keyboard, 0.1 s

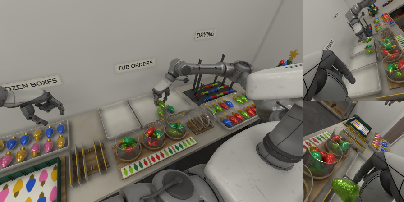R 64 525 648, -1 100 1, -86 0 -51, 21, tips 14 25 134, 17 77 135, 7 48 68, -11 47 60. L -359 372 367, 11 98 13, -65 17 -74, 28, tips 14 -21 134, 17 -81 136, 7 -47 80, -11 -44 71. Base. Camera 685, 1 62 78, 100 -2 0

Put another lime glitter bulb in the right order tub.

R> d20 f1 s20 x15
